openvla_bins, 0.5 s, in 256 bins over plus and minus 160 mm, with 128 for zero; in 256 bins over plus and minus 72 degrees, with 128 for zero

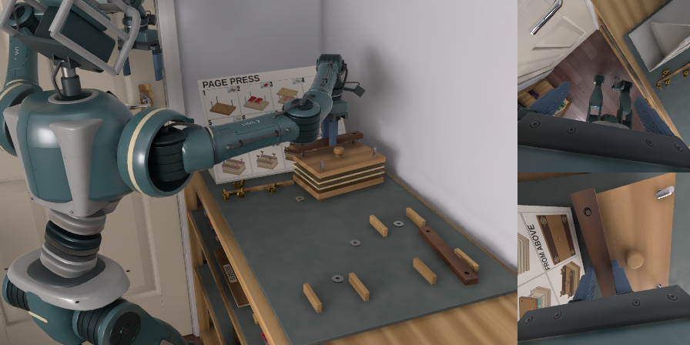R 197 -93 1549, 4 91 42, 42 37 -83, 27. L -324 -276 1542, 4 90 43, 84 20 -50, 110. Base. Camera 708, -4 -90 -43

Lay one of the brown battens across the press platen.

128 136 132 128 128 128 49 128 128 128 128 128 128 255 128 128 128
